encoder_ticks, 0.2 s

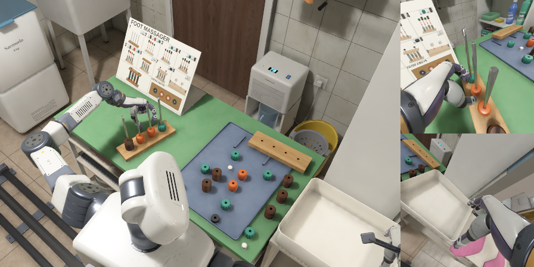R joints -33 69 76 117 86 -97 7, 354 -518 272, 0 0 -100, 100 0 0, 96, tips 15 -12 123, 21 106 124, 4 106 125, -13 107 122, -28 104 102. L joints 49 67 -47 75 115 -62 -21, 574 397 86, -14 -46 -88, -93 38 -5, 50, tips 16 -14 125, 24 -79 126, 6 -79 126, -10 -40 59, -22 -40 54. Torso joints 673. Base. Camera -203 -269 1186, 57 31 -76, 48 -88 0
1674,2837,2907,3376,3024,943,2124,96,15,-12,123,21,106,124,4,106,125,-13,107,122,-28,104,102,2607,2811,1510,2904,3359,1340,1811,50,16,-14,125,24,-79,126,6,-79,126,-10,-40,59,-22,-40,54,673,0,0,2048

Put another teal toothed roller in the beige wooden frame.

1675,2836,2907,3375,3024,943,2123,96,15,-12,123,21,106,124,4,106,125,-13,107,122,-28,104,102,2673,2809,1525,2875,3344,1264,1835,50,15,-15,125,24,-80,126,6,-79,126,-10,-41,64,-21,-40,57,673,0,0,2048
